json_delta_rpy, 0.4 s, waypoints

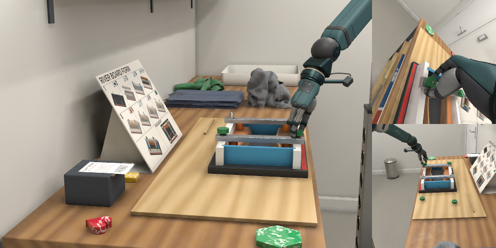R 572 -401 113, -8 -17 -98, 91 -41 0, 19, tips 15 23 124, 15 71 125, 7 44 74. Base. Camera 1992 -430 462, -96 -19 -23, -19 98 -1

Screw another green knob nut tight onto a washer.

{"arm": {"position": {"x": 0.1, "y": 0.1, "z": 0.0}, "grip": 0.00, "thumb": {"thumb_x": 1.3, "thumb_y": 17.0, "thumb_z": -3.8}, "index": {"index_x": 2.3, "index_y": -19.0, "index_z": -4.6}, "middle": {"middle_x": 0.0, "middle_y": 0.0, "middle_z": -2.0}}}
